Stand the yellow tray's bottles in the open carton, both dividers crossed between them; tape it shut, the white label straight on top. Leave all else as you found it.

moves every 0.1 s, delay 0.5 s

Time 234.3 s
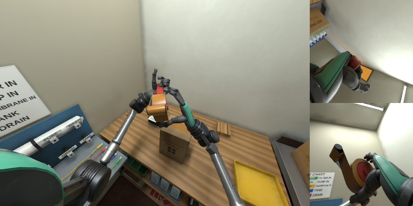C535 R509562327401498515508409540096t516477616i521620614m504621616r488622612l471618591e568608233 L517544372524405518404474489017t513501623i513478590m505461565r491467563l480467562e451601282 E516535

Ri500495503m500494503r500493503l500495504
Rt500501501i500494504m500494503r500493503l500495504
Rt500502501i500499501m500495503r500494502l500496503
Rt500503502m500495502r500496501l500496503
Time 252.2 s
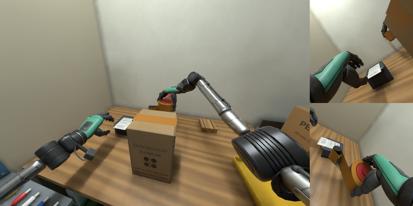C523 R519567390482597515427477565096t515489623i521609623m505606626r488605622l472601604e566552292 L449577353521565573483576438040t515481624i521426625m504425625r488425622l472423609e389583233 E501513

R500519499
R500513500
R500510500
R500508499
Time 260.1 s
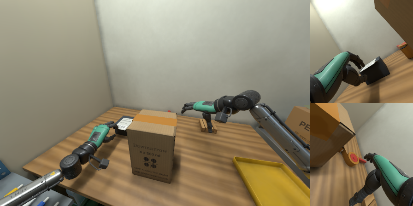C523 R552570352496594534434472570096t515472614i521621615m504622616r487622612l471618591e609577262 L451591358519558580487582444026t515473625i524433625m506432626r490460566l479461559e386576240 E501513

R502472461490490505500
R491473463488494501500
R479478469487501496500
R470484475488506492500
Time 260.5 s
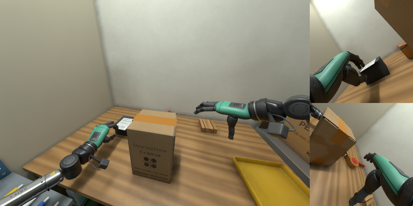C523 R561561334481591537430461560096t515472614i521621615m504622616r487622612l471618591e619577245 L451591358519558579487582444026t515473625i524433625m506432626r490460566l479461559e386576240 E501513

R467490481489510490500
R467494486491511489500
R467496490492511489500 L500500500
R472497492494509491500
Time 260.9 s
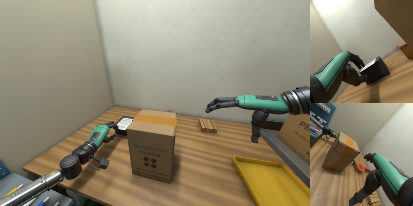C523 R561550318471593522425464555096t515472614i521621615m504622616r487622612l471618591e622572243 L451591358519558579487582444026t515473625i524433625m506432626r490460566l479461559e386576240 E501513

R484498495497505495500
hold
hold
R501499500
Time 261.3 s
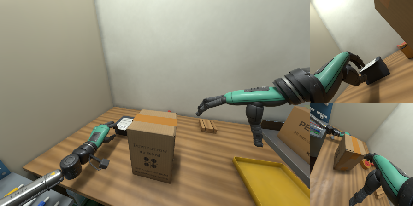C523 R549546308488599509429485568096t515472614i521621615m504622616r487622612l471618591e623559252 L451591358519558580487582444026t515473625i524433625m506432626r490460566l479461559e386576240 E501513

L502500503500501500500
L507501509501503501500e505504509
L510501515501504501500
L509500517
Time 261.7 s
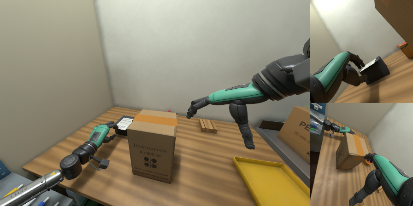C523 R542545306497600504434495575096t515472614i521621615m504622616r487622612l471618591e618555262 L451591358519558579488582444026t515473625i524433625m506432626r490460566l479461559e386576239 E501513

L506500516
L505500515
L503499512
L501499507
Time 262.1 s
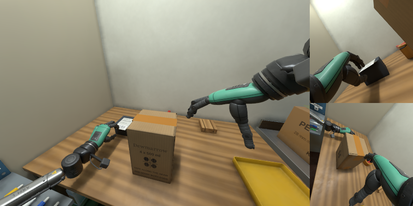C523 R542545306497600504434495575096t515472614i521621615m504622616r487622612l471618591e618555262 L452591360520557579486582444026t515473625i524433625m506432626r490460566l479461559e387577241 E501513

hold
hold
Lt500497500m500502500
Lt500494500i500504501m500506500
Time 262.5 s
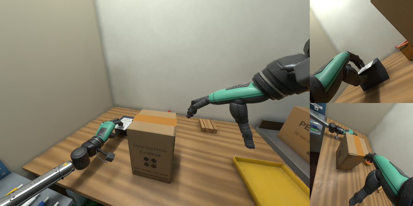C523 R542545306497600504434495575096t515472614i521621615m504622616r487622612l471618591e618555262 L455592367521557579484582445026t515473625i524433625m506432626r490460566l479461559e391580247 E501513

Lt500494500
Lt500494500i500505500m500506500
Lt500495500i500507500m500506500
Lt500495500i500507500m500506500
Lt500495500i500506500m500506500
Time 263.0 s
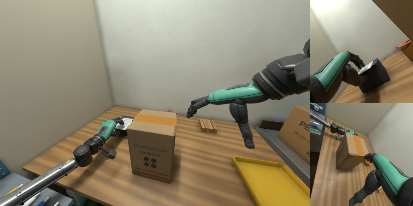C523 R542545306497600504434495575096t515472614i521621615m504622616r487622612l471618591e618555262 L456592369521557579484582445025t515473625i524433625m506433626r490460566l479461559e392580248 E501513

Lt500495500i500507500m500506500
Lt500498499i500506499m500502499
Lt501490496i499506497m499506496r500500499
Lt502479490i497511494m499511493r500500497l500500498
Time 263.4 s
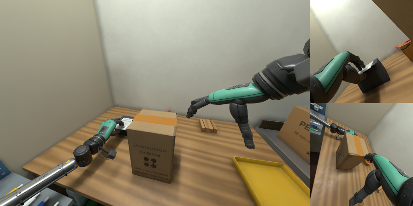C523 R542545306497600504434495575096t515472614i521621615m504622616r487622612l471618591e618555262 L456592369521557579484582445011t515466625i524439626m506440626r490460566l479461559e392580248 E501513

Lt503471485i496516492m498515491
Lt503475488m499516492r500500497l501500497
Lt503477489r500500497
Lm505516491l501499498
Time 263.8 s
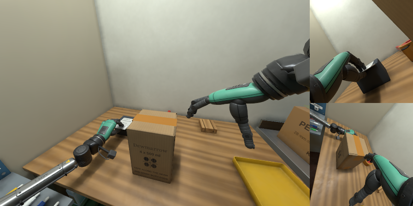C523 R542545306497600504434495575096t515472614i521621615m504622616r487622612l471618591e618555262 L455591369521557579484582445003t515462625i524445627m507444627r490460566l479461559e392580248 E501513

Lr500500497l500500498
L500504499l500500498
Li495516493m504516491r500499497l500500498
L500499499
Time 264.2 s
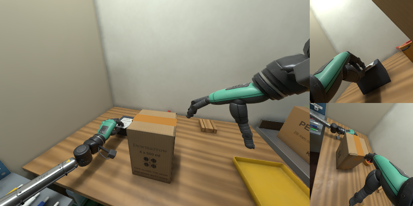C523 R542545306497600504434495575096t515472614i521621615m504622616r487622612l471618591e618555262 L456591369521556580484583446000t515457622i525446625m500445625r490460563l479461557e392580248 E501513

L500494500t502478489r500499498l500499498
L500488501
L501483501m501514492r500499498
L501477501
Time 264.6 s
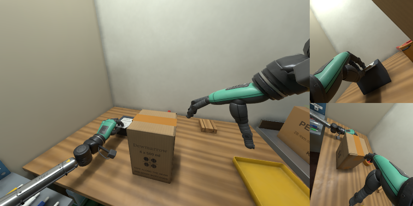C523 R542545306497600504434495575096t515472614i521621615m504622616r487622612l471618591e618555262 L456591369521556580484583446000t516457623i525446625m501445625r490460560l479460554e392580248 E501513

L501474502t502478489l500499499
L501473504i498516492m504513492r499499499
L501473505e496483509
L501471505500500499500t501478490i496516492r500499499e496482509
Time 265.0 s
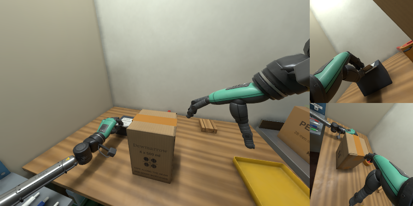C523 R542545306497600504434495575096t515472614i521621615m504622616r487622612l471618591e618555262 L456588369521557579484582445000t515457622i522447625m504447624r490459558l478459552e391578249 E501513

L502468505e497482509
L501465504e498481508
L501464502
L501474501
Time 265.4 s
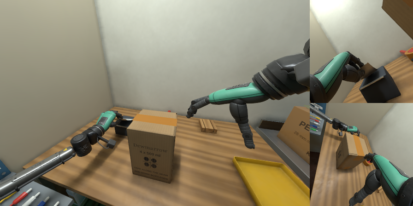C523 R542545306497600504434495575096t515472614i521621615m504622616r487622612l471618591e618555262 L456579371521557579484582445000t515456622i524446625m502448624r490458556l478458551e389573252 E501513

hold
hold
hold
Lt501478489
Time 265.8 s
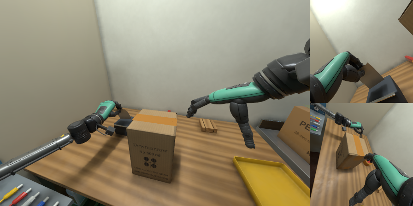C523 R542545306497600504434495575096t515472614i521621615m504622616r487622612l471618591e618555262 L457565373522557579485582445000t514457623i520447625m502448624r490457556l478458551e388565256 E501513

Rt511507504i501503499m500501500
Rt542532506i502510494m500508499r500503499
Rt562563494i504514490m500516496r498510496l497501499
R500500500t553588473i505517486m501524491r496518489l493503497
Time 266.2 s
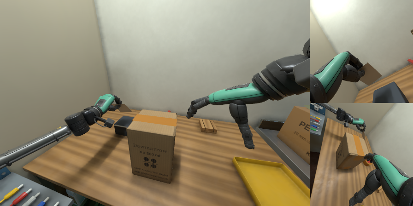C523 R542545306497600504434495575096t515472614i521621615m504622616r487622612l471618591e618555262 L457559374522557579484582445000t514457623i519447625m502449624r490457556l478458551e388562257 E501513

Rt514595458i504512489m501521489r496518487l490504495
Rt483573463i502508492r497512490l492503495
Lt500479490
Rt483514496m500503497
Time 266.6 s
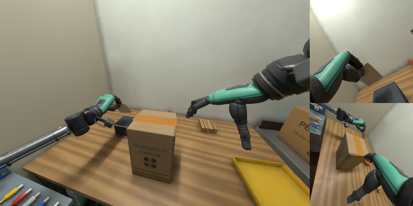C523 R542545306497600504434495575096t521476616i521623614m504623616r487622612l471618591e618555262 L457559374522557579484582445000t514457623i519447625m502448624r490457556l478458551e388562257 E501513

Rt488506500r500501499 L500498499
R500501500t493503500 L503483491494500498500
R500502500 L507466482487500497500
R500502499 L511456478484503497500t499479490
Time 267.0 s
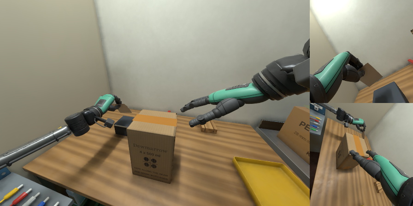C523 R542545306497600504434495575043t577587580i527642599m505650605r483642599l462622587e618555262 L457559374522557579484582445000t514457623i519447625m502448624r490457556l478458551e388562257 E501513

R500502499 L516455480484507498500
L521456488486512498500
L527458496489516498500
L530461504493518497500
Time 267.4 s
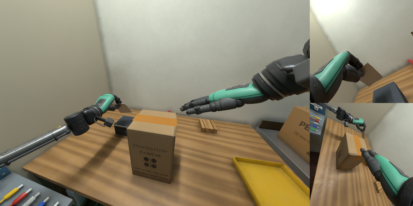C523 R542545306497600504434495575030t557603575i527643597m505653602r483644598l460622585e618555262 L458557372522559577486581443000t513457623i519447625m502448624r490457556l478458551e387560257 E501513

R501500500 L531464508496519497500
L530469512499519496500
L529472513501518494500
L525478513502518494500t498479490
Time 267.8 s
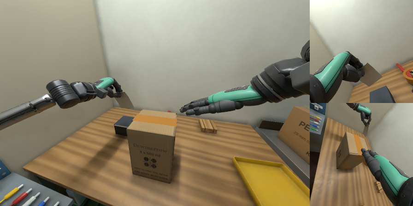C523 R542546306497600504434495575029t556604574i527643597m505653602r483644597l460622585e618556262 L464539365530574561482567428000t513457623i519447625m502448624r490457556l478458551e387547260 E501513

L522482510503518494500
L519488504504518494500
L516493498505517494500e518509513
L513497492506517495500
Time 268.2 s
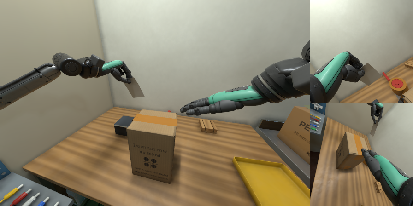C523 R542546306497600504434495575029t556604574i527643597m505653602r483644597l460622585e618556261 L477524367547576545465563431000t513457623i519447625m502448624r490457556l478458551e396541271 E501513

L511501486506518496500
L509504480506518497500
L508506477506518498500
L506507474506518498500
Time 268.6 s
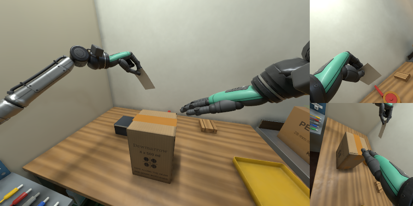C523 R542546306497600504434495575029t556604574i527643597m505653602r483644597l460622585e618555261 L488516371564570533454568444000t512457623i519447625m502448624r490457556l478458551e407542281 E501513

L506508471506518498500
L505510469506518498500t497479490i500517492
L505511468505518498500e502512499
L505512466504519498500e502513498
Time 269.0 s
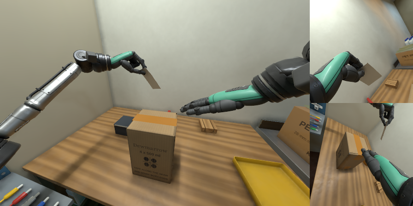C523 R542546306497600504434495575029t556604574i527643597m505653602r483644597l460622585e618555261 L493516365575563520446576462000t512457623i519447625m502448624r490457556l478458551e412548284 E501513

L505512465504519497500t498478489i494511494m502515491e503515498
L505513464504519496500t500479490i498501500m502518490e504518498
L505513463506519495500t500475487i497505498m502517491e505517498
L503509475504513496500t503474487m499515492
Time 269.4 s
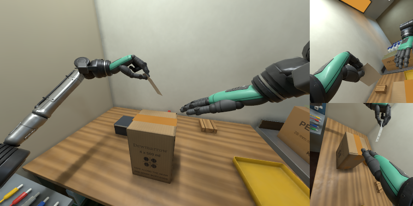C523 R542546306497600504434495575029t556604574i527643597m505653602r483644597l460622585e618555261 L496519352580559506442580484000t513457623i521447625m502448624r490457556l478458551e414554284 E501513

L501503490t504474487i497508496m499514492
Lt504476488m499513493
Lt503484493i497505498m501508496
hold
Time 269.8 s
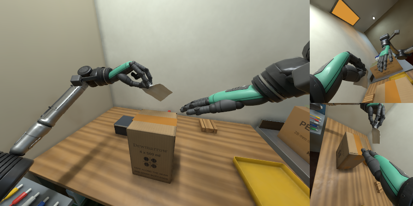C523 R542546306497600504434495575029t556604574i527643597m505653602r483644597l460622585e618555261 L498523337583555488445583503000t516457623i523453622m506445625r490457556l478458551e415561283 E501513

Li498507497
L501500499t502485493i498509496m500507496
Lt502484493i497510496
Lt502483492
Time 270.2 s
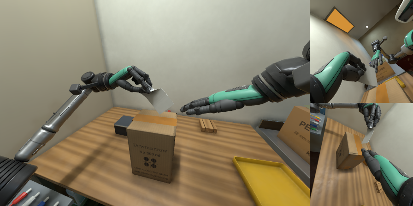C523 R542546306497600504434495575029t556604574i527643597m505653602r483644597l460622585e618555262 L498526331583552480449585512000t514453622i523451624m503452623r490457556l478458551e416564283 E501513

Lm500508495
Lt502482491i497512495m500509495
hold
Lt497511503i500495501m500493503
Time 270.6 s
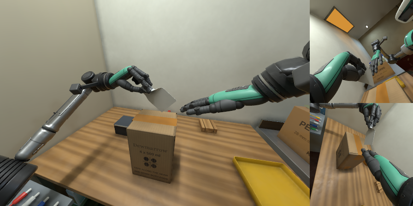C523 R542546306497600504434495575029t556604574i527643597m505653602r483644597l460622585e618555262 L498526331583553480449585512000t516453622i524449625m506451624r490457556l478458551e416564283 E501513

Lt495519504i499494501m500490504
Lt495521504i499494501
Lt495523504i499494500m500490503
Lt494525504i499498500
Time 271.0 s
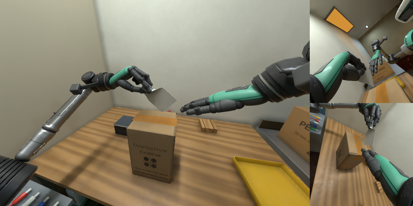C523 R542546306497600504434495575029t556604574i527643597m505653602r483644597l460622585e618555261 L499526331583553480449585512000t516453622i524449625m506450624r490457556l478458551e416564283 E501513

Lt494527504i500502499
hold
hold
hold
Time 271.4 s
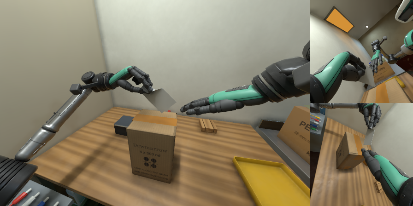C523 R542546306497600504434495575029t556604574i527643597m505653602r483644597l460622585e618555261 L499526331583553480449585512000t516454622i524444626m505450624r490457556l478458551e416564283 E501513

Lt500493499i500502500m500498501
Lt505472494
Lt505472494
Lt506474491
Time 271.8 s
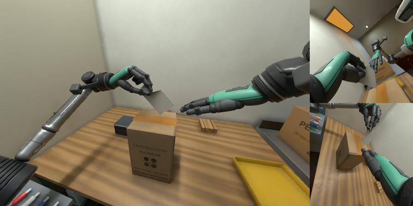C523 R542546306497600504434495575029t556604574i527643597m505653602r483644597l460622585e618555261 L499526331583553480449585512000t515462624i523443625m505450624r490457556l478458551e416564283 E501513

Lt504482493i500502500
L503502500501501500500t503487494i500505499m501502499
L508507499503501500500t501496497i499509497m501506497
L513512498504502499500t499504500i498512496m500509496
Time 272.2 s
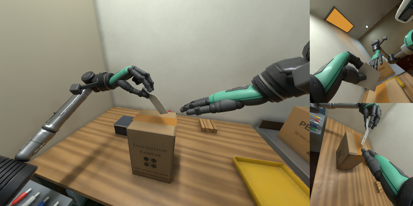C523 R542546306497600504434495575029t556604574i527643597m505653602r483644597l460622585e618555261 L499526331583553480449585512006t513465625i524445625m505445626r490457556l478458551e416564283 E501513

L515514498504503499500t498510501i497512495m499512494
L513514499504502499500t497512502i497511495m499512494
L507514500503501500500
L500514500502501500500t500496501i501492503m500493504
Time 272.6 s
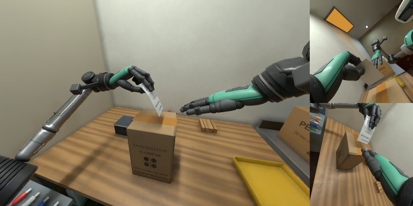C523 R542546306497600504434495575029t556604574i527643597m505653602r483644597l460622585e618555262 L499526331583553480449585513000t516452622i525441627m506442627r490457556l478458551e416564283 E501513

L495513501t502491501i501487505m499488506
L492512501t502493501i501488504m499488506
L491511502t503490499i500497501m500496501
L490511502t502492498i500502499m500502499
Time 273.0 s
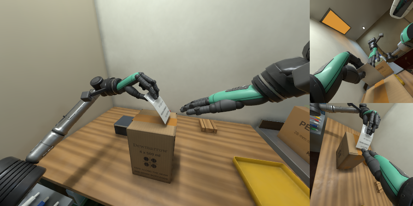C523 R542546306497600504434495575029t556604574i527643597m505653602r483644597l460622585e618555261 L505532330583553481451585519000t514464624i523452623m506451623r490457556l478458551e419567283 E501513

L491512502t500498498i500504499
R498501500 L492512502t498510500i500505499m500504498
R493504500 L494512501t497510500i500507498m501506497
R489506500 L495511501t497511500e496502497
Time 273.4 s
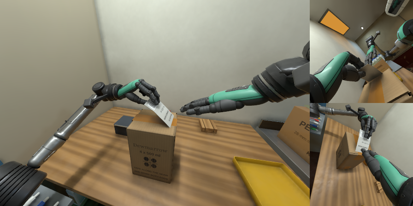C523 R542546306497600504434495575029t556604574i527643597m505653602r483644597l460622585e618555261 L503537330583553481451584521002t515460625i524443626m505443627r490457556l478458551e419570282 E501513

R488507500 L496510501t498508499i500501500m500501500e496501497
R490506499 L497508501t500501499i500497501m500498501
R494504499 Lt502491498
Lt503486499m500498501
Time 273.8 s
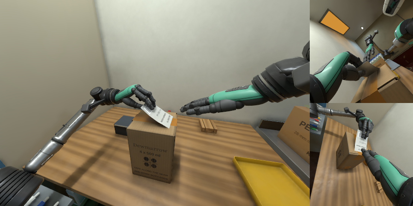C523 R542546306497600504434495575029t556604574i527643597m505653602r483644597l460622585e618555262 L500542331583553481451584521000t516459624i524445626m505444626r490457556l478458551e418572281 E501513

hold
Lt501494500
hold
L500500499500499500500m499502499
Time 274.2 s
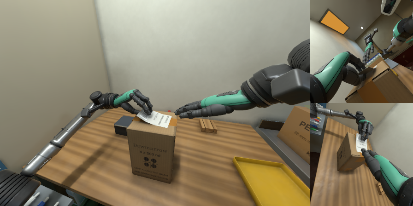C523 R538549306497600504434495575029t556604574i527643597m505653602r483644597l460622585e617557264 L498547332583553481451584521006t513469624i524448625m506448625r490457556l478458551e417573279 E501513

L500500497500497500500i499502499m499503498
L499500496500496500500i499503499
L498499495500495500500i499504498m500504497
L498499495500495500500
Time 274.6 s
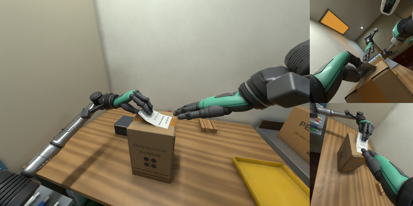C523 R537550306497600504434495575029t556604574i527643597m505653602r483644597l460622585e616557264 L498547332583553481451584521000t515458623i524445626m506445626r490457556l478458551e417573279 E501513

L499500496500495500500
L500500497500496500500
hold
hold
